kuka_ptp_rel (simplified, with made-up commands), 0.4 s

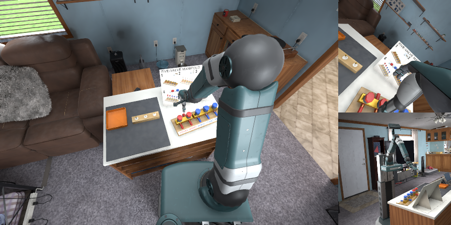R joints -9 22 131 -10 0, 522 92 1080, 0 0 -100, 99 17 0, 86, tips 15 -3 124, 24 97 125, 6 98 125. Torso joints 801. Base. Head 0 56. Camera 11 173 1744, 56 0 -83, 0 -100 0

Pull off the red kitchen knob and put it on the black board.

PTP_REL {A1 -0.14, A2 5.01, A3 -0.74, A4 -4.27, A5 0.11}
GRIP(72.6)
SET_thumb({thumb_x 0.0, thumb_y 3.3, thumb_z 0.0})
SET_index({index_x -0.2, index_y -4.0, index_z -0.2})
SET_middle({middle_x -0.1, middle_y -5.9, middle_z -0.3})
